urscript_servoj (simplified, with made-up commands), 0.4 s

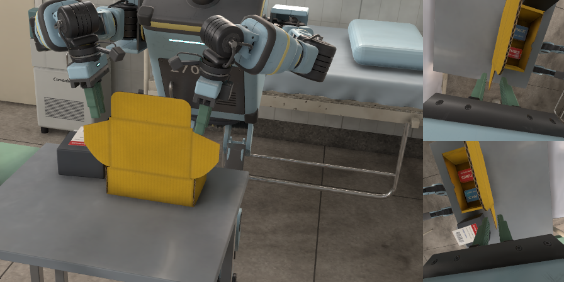R joints 127 21 -72 64 93 -103 -44, 625 -129 219, 1 18 -98, 100 0 1, 19. L joints 128 18 -75 62 95 -102 -44, 623 114 216, -1 -16 -99, -100 1 1, 29. Torso joints 346. Base. Camera 1806 350 762, -89 -16 -44, -20 98 5
right: servoj([2.2161, 0.3626, -1.2542, 1.1186, 1.6276, -1.7947, -0.7721])
right: rq_move(210)
left: servoj([2.2408, 0.3192, -1.3071, 1.0841, 1.6575, -1.7886, -0.7676])
left: rq_move(187)
set_torso([0.346])
set_base([0.000, 0.000, 0.0000])

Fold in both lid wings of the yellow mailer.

right: servoj([2.1543, 0.3768, -1.2609, 1.1711, 1.5975, -1.7459, -0.7509])
right: rq_move(254)
left: servoj([2.1825, 0.3249, -1.3122, 1.1234, 1.6255, -1.7356, -0.7526])
left: rq_move(255)
